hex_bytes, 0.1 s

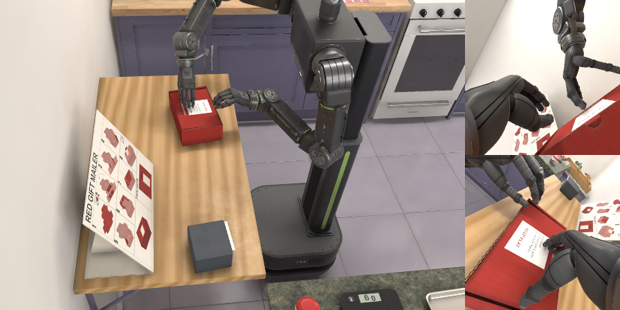R -99 1103 1355, -2 99 12, 12 12 -99, 81, tips 12 -11 103, 18 89 104, 3 92 104, -10 90 102, -23 87 86. L 0 1081 1285, -87 41 -28, 39 91 13, 14, tips 13 -26 104, 18 -52 106, 3 -53 106, -10 -52 102, -23 -54 91. Base. Camera 1200, 4 72 69, 100 -5 0

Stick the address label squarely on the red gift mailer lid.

7F97FF8138008008000008008008008008008008007F180880080080080080080074F7C882A800800800D46800800800800800800800800800800800800800800800800800800
